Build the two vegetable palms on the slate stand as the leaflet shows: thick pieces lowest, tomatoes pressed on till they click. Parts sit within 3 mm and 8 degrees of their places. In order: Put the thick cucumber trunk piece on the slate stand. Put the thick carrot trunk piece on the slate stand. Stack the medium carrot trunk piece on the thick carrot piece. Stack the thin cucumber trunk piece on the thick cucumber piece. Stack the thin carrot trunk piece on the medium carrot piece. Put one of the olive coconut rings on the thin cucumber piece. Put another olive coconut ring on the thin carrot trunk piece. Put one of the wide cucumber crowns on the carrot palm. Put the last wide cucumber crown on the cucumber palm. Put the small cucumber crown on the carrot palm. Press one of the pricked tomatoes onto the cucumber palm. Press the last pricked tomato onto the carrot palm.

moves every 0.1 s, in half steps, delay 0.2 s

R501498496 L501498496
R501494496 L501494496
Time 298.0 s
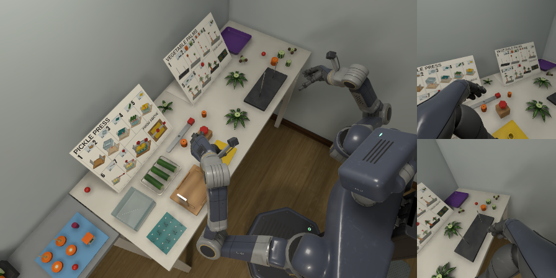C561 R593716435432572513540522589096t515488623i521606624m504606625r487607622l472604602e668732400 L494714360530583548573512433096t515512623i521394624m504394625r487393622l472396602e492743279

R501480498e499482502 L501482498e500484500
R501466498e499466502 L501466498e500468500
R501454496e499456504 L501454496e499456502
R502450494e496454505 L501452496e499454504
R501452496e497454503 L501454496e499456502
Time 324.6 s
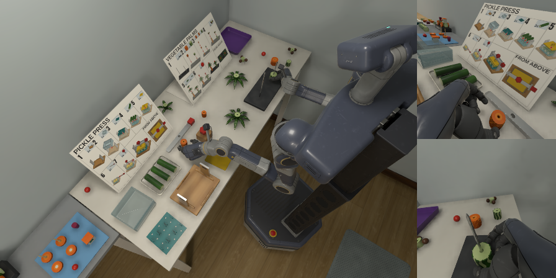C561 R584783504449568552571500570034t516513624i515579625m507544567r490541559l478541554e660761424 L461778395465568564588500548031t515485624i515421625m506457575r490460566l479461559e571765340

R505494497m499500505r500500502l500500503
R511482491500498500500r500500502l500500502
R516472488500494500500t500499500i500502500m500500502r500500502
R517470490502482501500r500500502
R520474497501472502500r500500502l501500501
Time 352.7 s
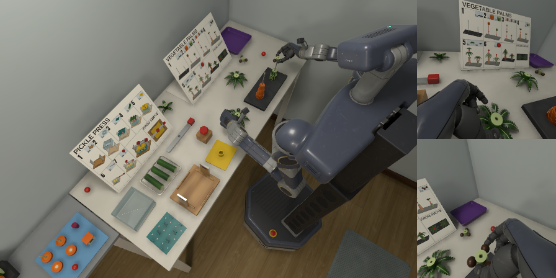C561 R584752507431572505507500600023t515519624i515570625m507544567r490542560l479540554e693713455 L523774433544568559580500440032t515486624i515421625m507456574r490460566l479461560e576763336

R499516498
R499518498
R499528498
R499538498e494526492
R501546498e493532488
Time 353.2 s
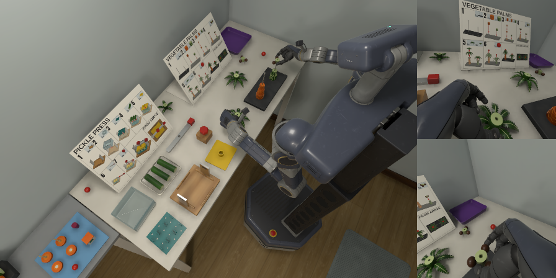C561 R584757507431572505507500600023t515519624i515570625m507544567r490542560l479540554e692717453 L523774433544568559580500440032t515486624i515421625m507456574r490460566l479461560e576763336

R501550498e492534485
R501540496e493528488
R499524496t500504500i500497500m500500501e496518493
R501512498t500501500i500499500
R501504498t500499500i500501500m500500499
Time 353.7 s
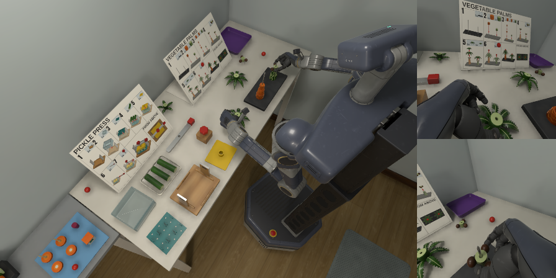C561 R584769507430572505507500600024t515519624i515571625m507544567r490542560l479540554e691725450 L523774433544568559580500440032t515486624i515421625m507456574r490460566l479461560e576763336

Rt500498500i500502500m500500499
Rt500496500i500503500
Rt500495500i500504500
Rt500493500i500509500m500500504r500500502l500500502
Rt500496500i500508500m500500505r500499504
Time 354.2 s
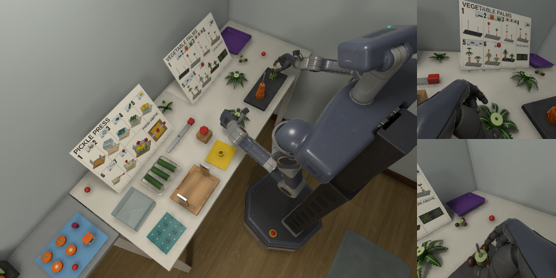C561 R584769507431572505507500600028t515516624i515574625m507544567r490542560l479540554e691725450 L523774433544568559580500440032t515486624i515421625m507456574r490460566l479461560e576763336

Rm500500505r500499505
Rm500500504r500499503l500500502
R505492497r500500502
R513478498l500500502
R519470507r500500501
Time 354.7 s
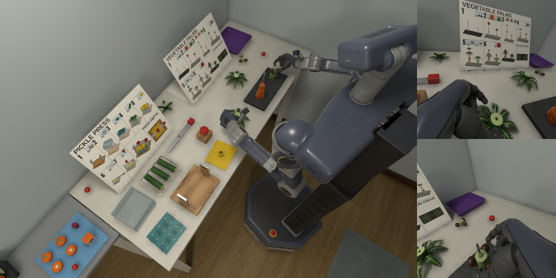C561 R584769507431572505507500600037t515511624i514582625m507544574r490540565l478540557e691725450 L523774433544568559580500440032t515486624i515421625m507456574r490460566l479461560e576763336

R517472528500498500500
R501482552501496498500t500503500i501497500l501499501
R479496573501496498500t500508500i501493500m500500498r500500498l501500499e463454562
R456510581501496498500t500503500i500498500m499500500r500499500l501499501e441462573
R437522582502496494500t503511500i500496500m500500499r500500499l500500499
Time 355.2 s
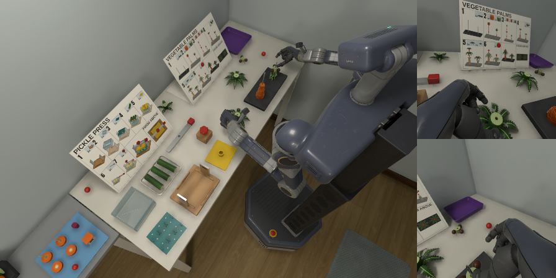C561 R587763516431572503505500600041t513506624i515581625m507544574r490540566l479539559e692716454 L523774433544568559580500440032t515486624i515421625m507456574r490460566l479461560e576763336

R429526571500496492500t501499500i500503500m500500501r500500501l500500501
R428530562501496490500
R426534555501496490500e393486552
R423538551501496490500e383484545
R424536547501496488500e380488534
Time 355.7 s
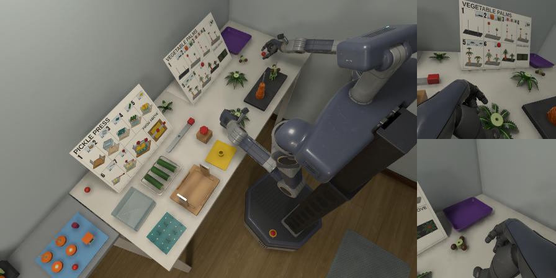C561 R569771537436576500500501600033t515514624i515580625m506544574r490540566l479539559e671708473 L522774434544568559580500440032t515486624i515421625m507456574r490460566l479461560e576763336

R430536540501496488500e384494520
R444530529503498490500e402506509
R461520518502498492500e432510499
R481512507
hold
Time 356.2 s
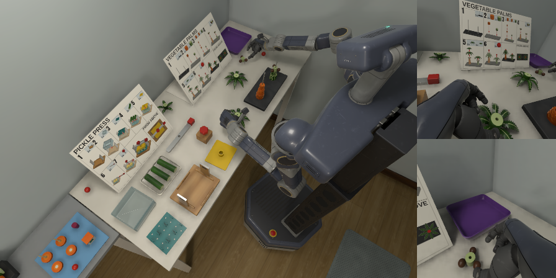C561 R550780548443582497496500600034t515513624i515580625m506544574r490540566l479539559e638706481 L522774433544568559580500440032t515486624i515421625m507456574r490460566l479461560e576763336

R501502496
hold
hold
hold
R488508497
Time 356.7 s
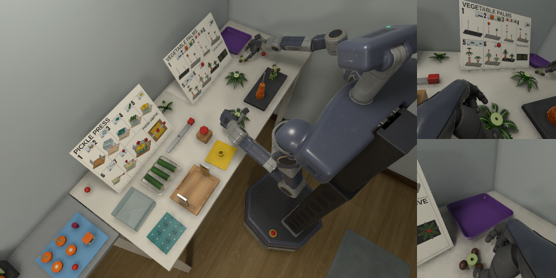C561 R550781549444583498496500600034t515513624i515580625m506544574r490540566l479539559e637706481 L523774433544568559580500440032t515486624i515421625m507456574r490460566l479461560e576763336

R478518496
R474526495
R476528495t500505500i500496500
R485524496i500495500
R495518496t500505500i500495500
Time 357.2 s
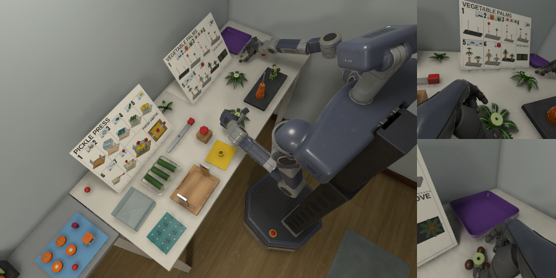C561 R545786549444583497496500600034t515513624i515580625m506544574r490540566l479539559e632710479 L523774433544568559580500440032t515486624i515421625m507456574r490460566l479461560e576763336

Rt500504500i500495500
R501500496t500504500i500495500
Ri500495500
Rt499500500i500499500
Rt499504499i500495499m500500499r500500499l500500499
Rt500508498i501491498m500500497r500500497l500500497
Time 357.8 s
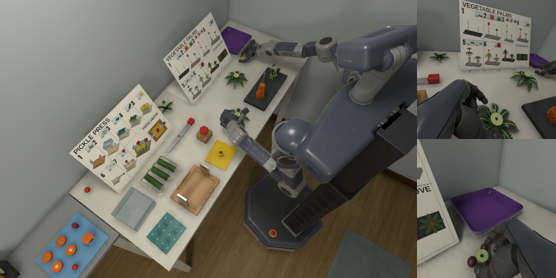C561 R544789549444583498496500600024t516519624i515573626m506544574r490540566l479539559e628714478 L523774433544568559580500440032t515486624i515421625m507456574r490460566l479461560e576763336

Rl501500497
Rt500508499i501493499m500500497r500500497
R501496498t500504500i500497500m500500497r500500497l501501498
R501488498m500500497
R499476496r500501498l500501498
R503458482500504500500l500500499
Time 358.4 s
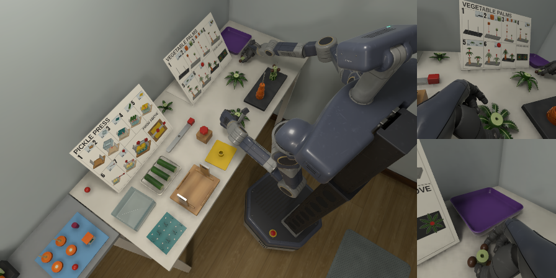C561 R544789549444583498496500600023t515520624i515572626m506544569r490540562l479540555e628713478 L523774433544568559580500440032t515486624i515421625m507456574r490460566l479461560e576763336

R505442468500508500500e537458515
R508430452500508500500
R510422438500508500500t500505499i500494499
R514422431500508500500t500506499m500500499r500501499e555458505
R513426427500508500500t500507499i501493499l500500499e545458503
